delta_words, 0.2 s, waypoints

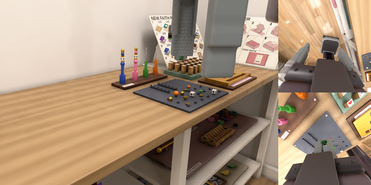R 168 188 975, 1 100 0, 96 -1 26, 16. L 66 49 273, 0 100 0, -15 0 99, 94. Base. Camera 303, 1 33 94, 100 -3 0

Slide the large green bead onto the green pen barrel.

R left 43 up 20 away 22 tipaway 0 close 3 L right 0 tipaway 0 B500500500
